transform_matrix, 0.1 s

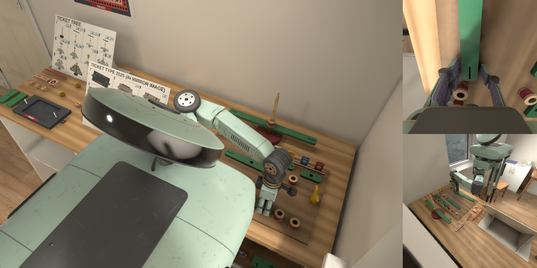R 460 -179 28, 0 0 -100, 99 10 0, 45. Base. Camera -133 -242 986, 60 33 -73, 48 -88 0
matrix: -0.101 0.995 -0.005 0.460 0.995 0.101 -0.002 -0.179 -0.002 -0.005 -1.000 0.028; gripper: 0.045
base: 0.000 0.000 0.000

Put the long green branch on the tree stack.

matrix: -0.101 0.995 -0.005 0.460 0.995 0.101 -0.003 -0.179 -0.002 -0.005 -1.000 0.028; gripper: 0.020
